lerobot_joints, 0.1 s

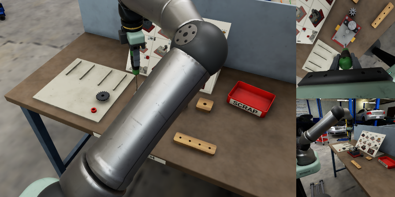R joints 33 54 80 92 -54 82 -79, 563 128 242, 0 -1 -100, -75 -67 0, 33. Torso joints 588. Camera -47 -217 741, 64 31 -70, 43 -90 -1
{"j1.pos": 32.9, "j2.pos": 53.9, "j3.pos": 80.5, "j4.pos": 91.6, "j5.pos": -54.2, "j6.pos": 81.5, "j7.pos": -79.0, "grip.pos": 30, "t1.pos": 587.8}

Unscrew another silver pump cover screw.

{"j1.pos": 33.8, "j2.pos": 56.0, "j3.pos": 83.4, "j4.pos": 91.5, "j5.pos": -56.1, "j6.pos": 83.3, "j7.pos": -95.0, "grip.pos": 0, "t1.pos": 587.2}
